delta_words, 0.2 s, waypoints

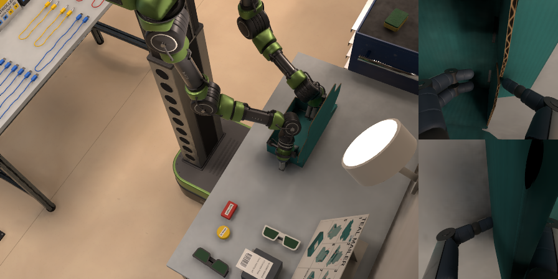R 110 1830 905, 13 99 5, 53 -11 84, 4, tips 0 1 127, 12 22 129, -12 22 129. L 250 1801 1119, 10 99 -12, 54 5 84, 44, tips 0 30 129, 12 -30 131, -12 -30 131. Base. Camera 1832, -10 86 49, 99 12 0

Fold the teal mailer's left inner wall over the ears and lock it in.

R left 1 down 4 tipaway 0 close 4t500505498i500494498m500495499 L right 1 down 2 away 1 tipaway 0 open 1t500502500i500500500m500500500 B500500500
